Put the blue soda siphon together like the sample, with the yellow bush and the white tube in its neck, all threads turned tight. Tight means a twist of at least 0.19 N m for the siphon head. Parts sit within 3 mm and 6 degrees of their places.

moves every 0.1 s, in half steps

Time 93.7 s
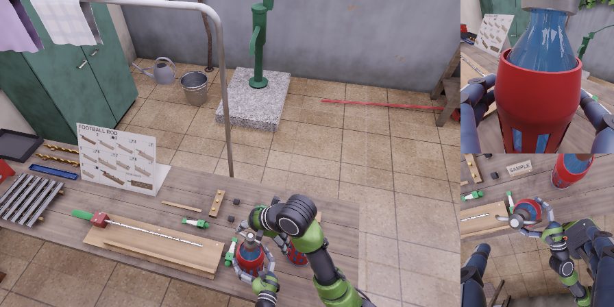C550 R508709339497599511592507461126t500425645i512574646m488574647e565717282 L499768348462516591592500539106t500562645i512438647m488438646e508757204

R549464460531482515500 L527490441t500512501i500486500m500486500
R552472453526490518500 L540486412t500511500
R554474447520496520500 L545480398498502498500
R549478443510504521500 L540474402487506493500
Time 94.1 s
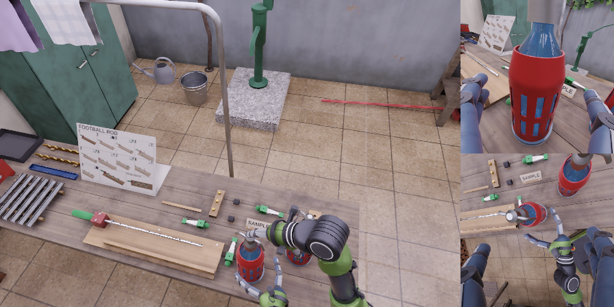C550 R516704331485596525592523469126t500425645i512574646m488574647e570726277 L505766333463517591593500538126t500575645i512425646m488425646e508756192

R543480446504506522500 L531470419479512486500
R536484455501506516500 L523468438471512485500
R529488465503504512500 L518468450467510485500
R520494476 L514468459467506487500
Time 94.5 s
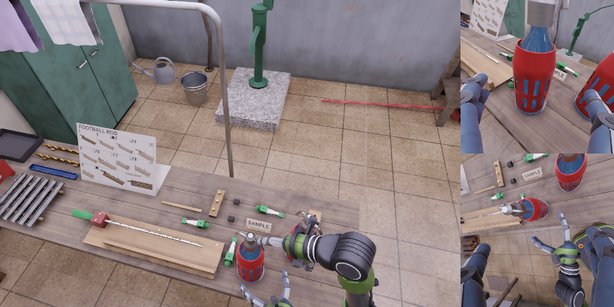C550 R521702324477593528589532466126t500425645i512574646m488574647e575732273 L509761323471535589595497532126t500575645i512425646m488425646e508754182

R511496487 L513470465471502489500
L511474471475500492500
L510478479481500494500
L507486485488500497500
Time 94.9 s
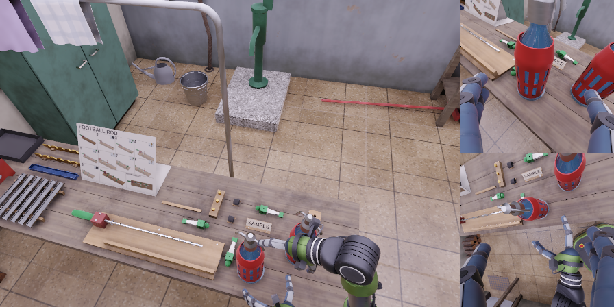C550 R522701323477593528588532466126t500425645i512574646m488574647e575733273 L511757318474549583595497532126t500575645i512426646m488425646e508755183

hold
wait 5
R502498496
hold
hold
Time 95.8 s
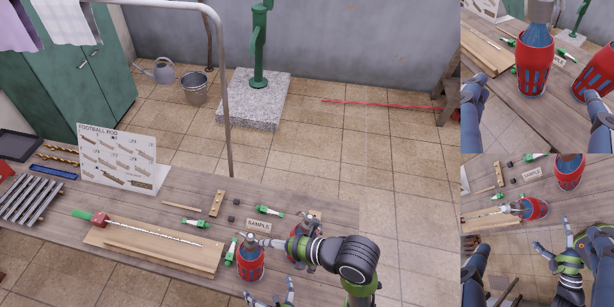C550 R522701323477593528588532466126t500425645i512574646m488574647e575733273 L511757317474550582595497532126t500575645i512426646m488425646e508755183

hold
hold
hold
hold
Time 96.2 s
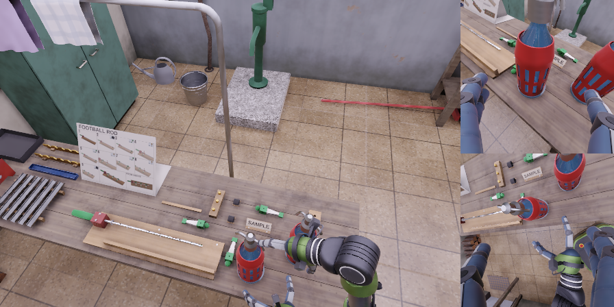C550 R522701323477593528588532466126t500425645i512574646m488574647e575733273 L511757317474550582595497532126t500575645i512426646m488425646e508755183

hold
hold
hold
hold
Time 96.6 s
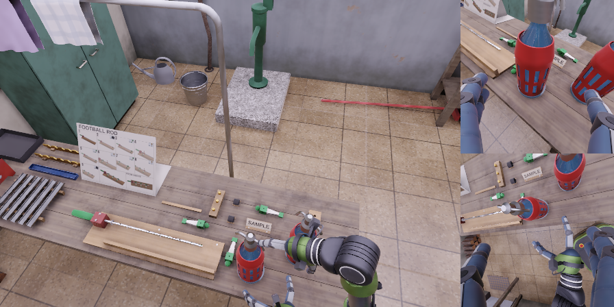C550 R522701323477593528588532466126t500425645i512574646m488574647e575733273 L511757317474550582595497532126t500575645i512426646m488425646e508755183

done
